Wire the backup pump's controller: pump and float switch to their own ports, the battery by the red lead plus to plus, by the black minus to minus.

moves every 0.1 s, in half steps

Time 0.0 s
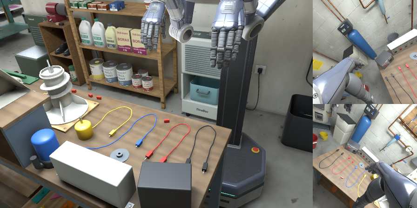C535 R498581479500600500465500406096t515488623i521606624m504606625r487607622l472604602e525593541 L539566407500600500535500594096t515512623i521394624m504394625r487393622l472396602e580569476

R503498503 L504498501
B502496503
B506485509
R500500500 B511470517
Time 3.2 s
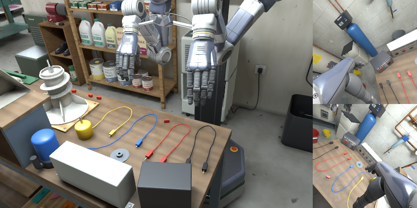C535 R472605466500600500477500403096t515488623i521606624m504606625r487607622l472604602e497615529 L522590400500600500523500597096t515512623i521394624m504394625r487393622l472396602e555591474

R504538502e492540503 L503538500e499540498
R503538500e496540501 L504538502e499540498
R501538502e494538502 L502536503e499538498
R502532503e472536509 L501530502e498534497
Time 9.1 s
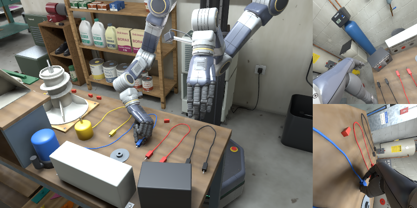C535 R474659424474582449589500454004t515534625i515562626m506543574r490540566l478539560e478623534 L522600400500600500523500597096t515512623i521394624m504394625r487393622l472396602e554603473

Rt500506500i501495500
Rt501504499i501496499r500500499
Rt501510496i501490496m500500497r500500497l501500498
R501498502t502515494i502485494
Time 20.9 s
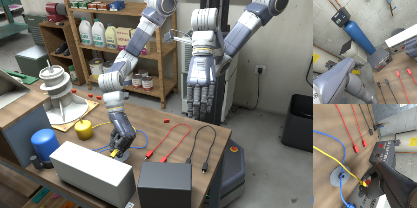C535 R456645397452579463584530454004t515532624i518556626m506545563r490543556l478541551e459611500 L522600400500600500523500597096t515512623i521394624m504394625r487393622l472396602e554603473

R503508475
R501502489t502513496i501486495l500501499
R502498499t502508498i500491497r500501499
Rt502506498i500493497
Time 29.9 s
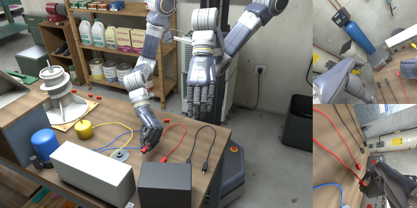C535 R481649404464582455583506445003t515534624i516558625m507545563r490542556l478542551e478624512 L522600400500600500523500597096t515512623i521394624m504394625r487393622l472396602e554603473

R469496448513494523500r499502500
R468496446513494523500
R469498453510494523500
R471498462506496518500
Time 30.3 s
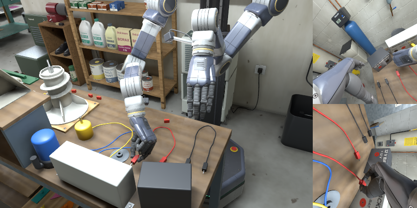C535 R473648392452578461583526450003t515534624i516558625m507545563r489543556l478542551e466615497 L522600400500600500523500597096t515512623i521394624m504394625r487393622l472396602e554603473

R476498476503498510500
R482498486501498504500
R491500495
hold
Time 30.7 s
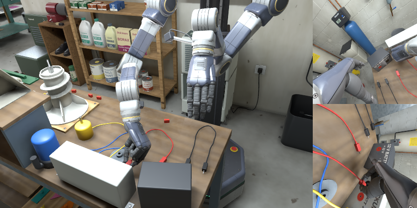C535 R468648388449577461582531452003t515534624i516558625m507545563r489543556l478542551e464612493 L522600400500600500523500597096t515512623i521394624m504394625r487393622l472396602e554603473

hold
hold
R493500508
R483502511501500502500
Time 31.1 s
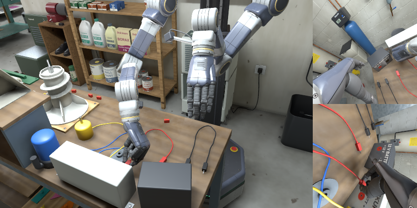C535 R467649389448576461582531452003t515534624i516558625m507545563r489543556l478542551e464612493 L522600400500600500523500597096t515512623i521394624m504394625r487393622l472396602e554603473

R477502513
R477502513500502500500
R482502509
R487500503e489492499
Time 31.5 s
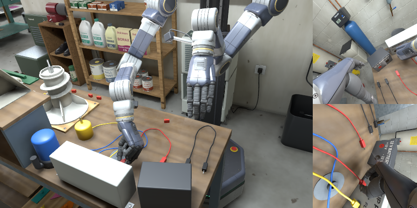C535 R462649391448577462582531451003t515534624i516558625m507545563r489543556l478542551e463613496 L522600400500600500523500597096t515512623i521394624m504394625r487393622l472396602e554603473

R493498498e489488493
R496498495e495492491
R498498494
R498498494
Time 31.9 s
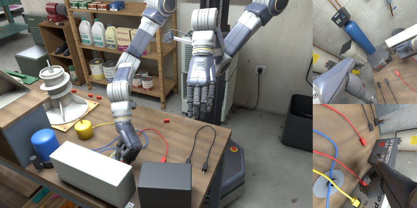C535 R460650389448577462582531451003t515534624i516558625m507545563r489543556l478542551e462611495 L522600400500600500523500597096t515512623i521394624m504394625r487393622l472396602e554603473

R498496494
R498496494
hold
hold
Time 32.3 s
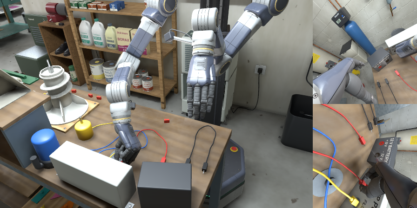C535 R460649388448577462582531451003t516534624i516558625m507545563r489543556l478542551e462610494 L522600400500600500523500597096t515512623i521394624m504394625r487393622l472396602e554603473

R496498495t503520492i503481492
R492496493500500500500t504530486i505471485m500500501r500499500l500500501
R487494493494500489500t504533484i506468483
R483494491488500479500i505467482m499500500
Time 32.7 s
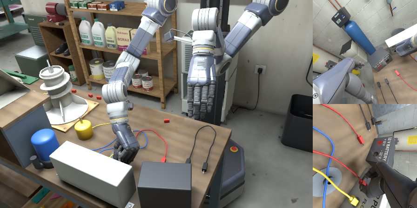C535 R459649387453579460584525451002t516535624i516558625m507545564r490543556l478542551e461610493 L523600400500600500523500597096t515512623i521394624m504394625r487393622l472396602e554603473

R478496492485500474500i506467482m500500499r500500499l501500500
R477496493481502472500
R475498494481502469500
R477498493481502469500
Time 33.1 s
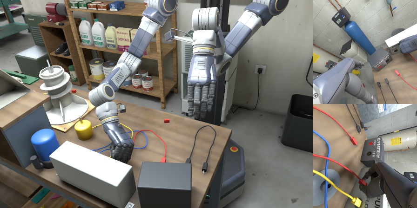C535 R458649387470582452587502450001t517535623i517559625m507545563r490543556l478542551e462612496 L523600400500600500523500597096t515512623i521394624m504394625r487393622l472396602e554603473

R475500491479504470500
R475502491482504474500
R477500490488504484500
hold
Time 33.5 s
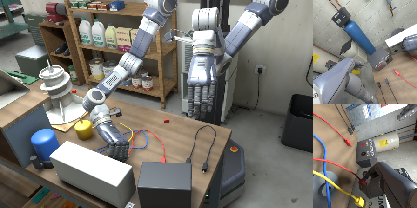C535 R457649386486581443585480451001t518536623i517559625m507545563r490543556l478542551e464614497 L523600400500600500523500597096t515512623i521394624m504394625r487393622l472396602e554603473

hold
hold
hold
hold
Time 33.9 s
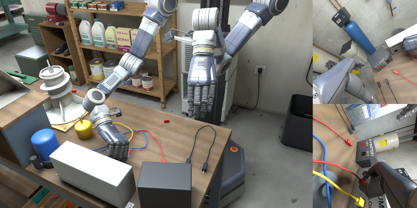C535 R457649386486581443585480451001t518536623i517559625m507545563r490543556l478542551e464614497 L523600400500600500523500597096t515512623i521394624m504394625r487393622l472396602e554603473

R484498495
hold
hold
hold
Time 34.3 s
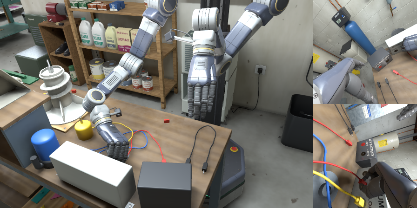C535 R457649386486581443585480451001t518536623i517559625m507545563r490543556l478542551e464614498 L523600400500600500523500597096t515512623i521394624m504394625r487393622l472396602e554603473

R496498498498502501500t500517494i502482493 L498506494497506502500
R505498504501500502500t500499500i500499500 L496512485494512505500
R506498505t500499500i500502500 L496516478491516507500
R506494505t501498500i501503500 L496518472486522511500
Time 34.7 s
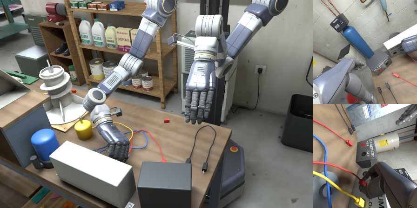C535 R457649386486581443585480451005t517533624i516561626m507545563r490543556l478542551e464614498 L521603395496600495533506594096t515512623i521394624m504394625r487393622l472396602e556606473

R508484507t501497500i500503500 L498524471484526512500
R510472510500498500500t500492500i500507500m500500502r500499502l500499501 L498526468484528512500
R514464515501490502500t498486500i499512500m500499507r501497503l501498505 L497526467483528514500
R522462518504482505500t498489500m500498508r500498506l500499503 L496526465483528514500
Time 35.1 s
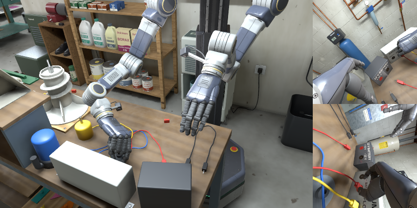C535 R460643389488581443587482455020t517522624i516571626m507544567r490540559l478540554e464614499 L519609387484598484551522583096t515512623i521394624m504394625r487393622l472396602e563611473

R536464523503474508500t498494500m500499507r500499504l501498504 L495528464484528512500
R551472526502470509500m500500505l501498503e486490498 L495528464484528512500
R558482526502468509500r500500502 L496528465483528514500
R561492526502466509500r500500502l500500502 L497526467483526514500
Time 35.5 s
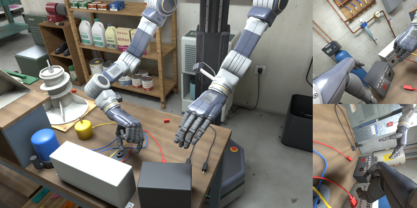C535 R471638394496582442596489476025t515519624i516574625m507543573r490540563l479538557e462613500 L517615379471593477565536567096t515512623i521394624m504394625r487393622l472396602e569614471

R565498525502466509500r500500502 L496528465485526514500
R565504525502466509500r500500502l500500502 L496526465485528514500
R562510525502466509500m500500501r500500502 L498522468484524512500
R558516523500468510500r500500502 L498518474487520510500
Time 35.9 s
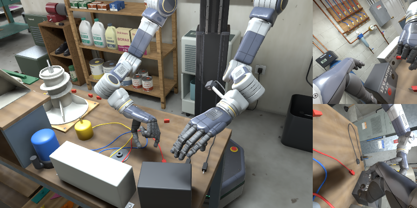C535 R485640399505582443600496502025t515519624i516574625m507543574r490540565l479539559e462613499 L516621371458587474572549549096t515512623i521394624m504394625r487393622l472396602e573614466

R549522520499472508500 L498514481491514507500
R542526518499476506500 L500508490494510505500
R531528514500486503500 L500502497
R523526510 L503498500498502501500
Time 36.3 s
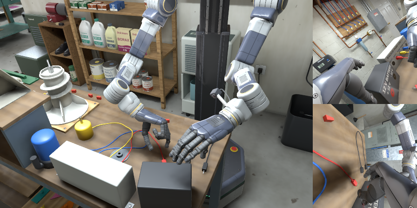C535 R493646403510582444599500517025t515519624i516574625m507543574r490540566l479539560e464614498 L515622368454585474574553543096t515512623i521394624m504394625r487393622l472396602e574613463

R512514506 L501498502498500501500
hold
R501498502
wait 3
L502498503
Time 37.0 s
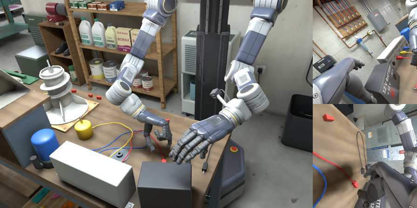C535 R494647403510582444599500516025t515519624i516574625m507543574r490540566l479539560e466615499 L515622368454585473573553542096t515512623i521394624m504394625r487393622l472396602e574613463

L504498505
hold
hold
hold
R505514491t500504500i500495500
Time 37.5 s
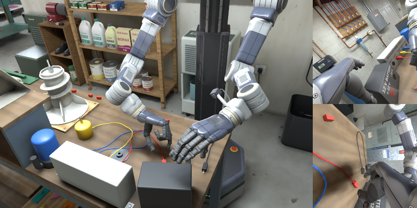C535 R494647403510582444599500516025t515519624i516574625m507543574r490540566l479539560e466615499 L515622369454585473573553542096t515512623i521394624m504394625r487393622l472396602e574614463

R510530480498500501500
R513540477498502501500t500504500i500495500e502496483
R510542480t500503500i500495500
R506534488t499503500i499495500
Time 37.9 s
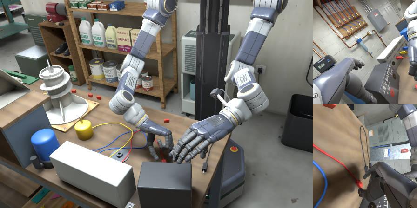C535 R496656398509582443599500515018t516523624i516568626m507543574r490540566l479539560e466614495 L515622369454585473573553542096t515512623i521394624m504394625r487393622l472396602e574614463

R504522495t500503500i500495500
R503510500t500504500i500495500
Rt500504500i501494500
Rt500504500i501494500
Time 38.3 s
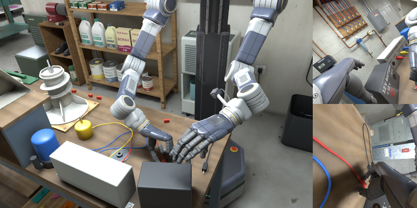C535 R496659397509582443599500515010t515528624i516562626m507543574r490540566l479539560e467615495 L515622369454585473573553542096t515512623i521394624m504394625r487393622l472396602e574614463

Rt500504500i501494500
Rt500504500i501494500
Rt500501500i500497500
Rt500505498i500493497m500500499r500500499
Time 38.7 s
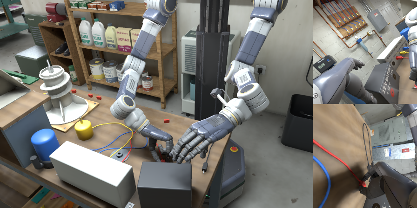C535 R496659397509582443599500515006t515530624i516557626m507543574r490540566l479539560e467615495 L515622369454585473573553542096t515512623i521394624m504394625r487393622l472396602e574614463

Rt501512496i502487494m500500497r500500497l501501498
Rt501518495i503484493
Rm500500497r500500497l501500497
R501490502m500500497r500500497l500500497
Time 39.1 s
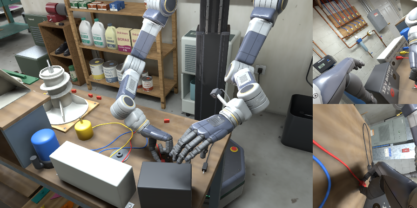C535 R496659397509582443599500515004t515531624i517556625m507544571r490540563l479539557e467615495 L515622369454585473573553542096t515512623i521394624m504394625r487393622l472396602e574614463

R501480502t502516495m500500497r500500497
R501466502m500500497r500500497l500500498
R501458502m500500497r500500497l501501498
R501462502
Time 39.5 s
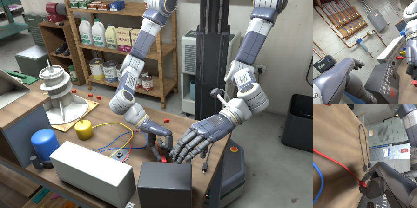C535 R496652397509582443599500516004t515531624i517556625m507544567r490540559l479540554e466614495 L515622369454585473573553542096t515512623i521394624m504394625r487393622l472396602e574614463

R501472502m500500497r500501498l500501498
R501484502
hold
Rm500501498r499501499l500501499
hold
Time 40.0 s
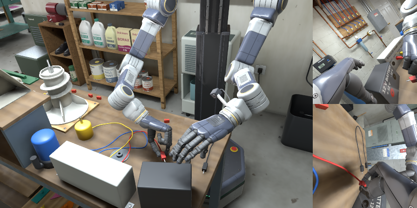C535 R496649397509582443599500515004t515531624i517556625m507544565r490541558l479541552e465613494 L515622369454585473573553542096t515512623i521394624m504394625r487393622l472396602e574614463

R504500502500502500500 L501500502
R514498499500504503500r500501499l500501499 L502510503
R526496495499506506500 L502524503
R536494495499512511500 L502540503500502500500
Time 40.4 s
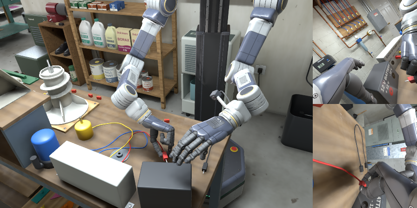C535 R499648396505582443599502513004t515531624i517556625m507545563r490542556l478542551e466614494 L515625369454585473573553542096t515512623i521394624m504394625r487393622l472396602e575614464

R542496495497520515500 L502552503
R547494492496524518500 L502560503
R551494491499524521500 L502560503e501502504
R550494489499524521500 L503554500
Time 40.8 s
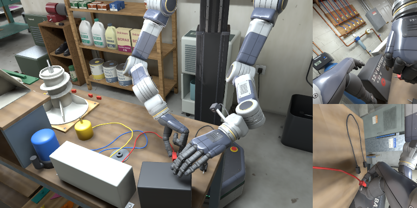C535 R508648394484580443599516496004t515531624i517556625m507545563r490542556l478542551e470615494 L515638369454585474574553542096t515512623i521394624m504394625r487393622l472396602e576616465

R548494490500524520500e511492469 L501544502500502500500
R542494492501522517500 L501530502
R537494492501518514500 L501526504
R528496494502512509500t503516495r500501500 L500524503i500503501m500504501
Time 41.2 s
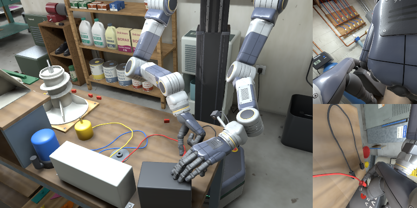C535 R517646392465577447594529480004t515531624i517556625m507545563r490542556l478542551e473614486 L516643369452583473573555541096t515512623i521391623m504389624r487392621l472396602e577616465

R519498492500506503500 Li500505502m500506502
R511500494 Li500506502m500507502
Li499507503m499508503r500503501
R500498500500500500500 Li499508503m499509503
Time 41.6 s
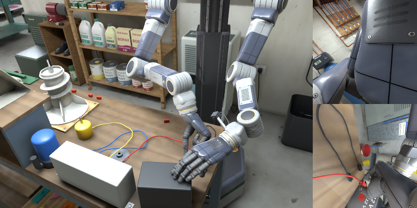C535 R519646391462577448593531478004t516531624i517556625m507545563r490543556l478542551e475613484 L515643369451583472572556540096t515512623i521390623m504389624r488392621l472396602e577616465

Li499508503m499510503r500503501
R498500501 Li499509503r500503501
R489506499500498500500 Lm500511503r500503501
R478512497 Li500509503
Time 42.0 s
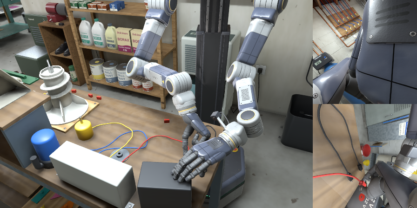C535 R518646391462576448593531478004t516531624i517556625m507545563r490543556l478542551e474613484 L515643369451582472572557540096t515512623i521392623m504391625r487393622l472396602e577616465

R468516495500498500500 Lm500511503
R465516491500496500500 Li499509503m499511503
R472512484500496500500 Li499510503m499512502
R482508476
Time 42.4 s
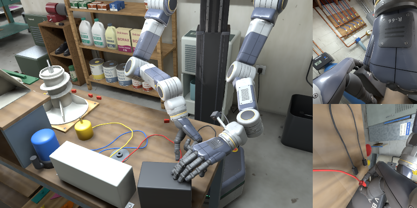C535 R512649390463576447593531480004t516531624i517556625m507545563r490543556l478542551e472613486 L515643369451582472572557540096t515512623i521393624m504391625r487394622l472396602e577616465

R492504476 Lm500512502
R497498480 Lm500512502r500501500
R497498487 Li500509503
R498500491 Lm500512502
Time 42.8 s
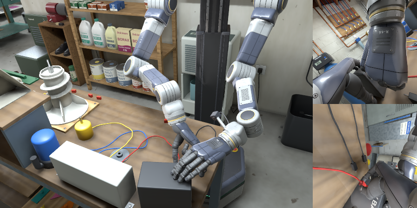C535 R510650385464576447593531481004t516531624i517556625m507545563r490543556l478542551e472611483 L515643369451582472572557540096t515512623i521393624m504392625r487394622l472396602e577616465

R498500491 Li500510503m500513502
R500500490 Lr501500500
R501500492 Lr500499500
R499500493
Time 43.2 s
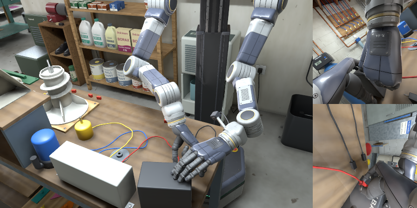C535 R510650383464577447593531481004t516531624i517556625m507545563r490543556l478542551e473610481 L515643369451582472572557540096t515512623i521394624m504393625r488394622l472396602e577616465

R498500494498498501500 Li499510503
Lm499513502
Lm499514502
hold
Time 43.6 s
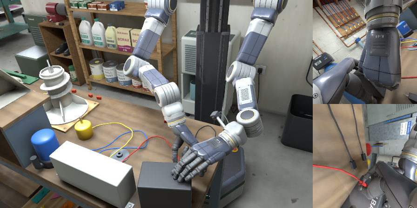C535 R510650383464576446593531481004t516531624i517556625m507545563r490543556l478542551e473610481 L515642369451582472572557540096t515512623i521394624m504393625r487393622l472396602e577616465

R499498496t502520492i503482492
R497498492t503531486i505472485l500499501
R495496486t503534484i505468482l500499500
R491496485499500488500i504467481 Lm500514503
